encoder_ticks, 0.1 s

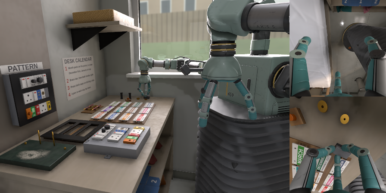R joints 90 91 -86 70 -130 115 -24, 318 -711 65, 0 -1 -100, -82 57 0, 21, tips 0 -17 146, 18 10 146, -17 9 146. L joints 122 50 -92 124 -102 120 -56, 359 220 228, 0 0 -100, 0 -100 0, 142, tips 0 82 147, 71 -41 147, -71 -41 147. Torso joints 237. Base. Camera 666 627 398, -24 -94 -24, -97 26 -3
3077,3080,1068,2847,571,3355,1773,21,0,-17,146,18,10,146,-17,9,146,3432,2620,1000,3453,890,3414,1409,142,0,82,147,71,-41,147,-71,-41,147,237,0,0,2048

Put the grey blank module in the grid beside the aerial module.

3073,3062,1086,2998,566,3381,1922,7,0,-10,143,6,6,141,-5,5,141,3432,2620,1000,3453,890,3414,1409,142,0,82,147,71,-41,147,-71,-41,147,237,0,0,2048
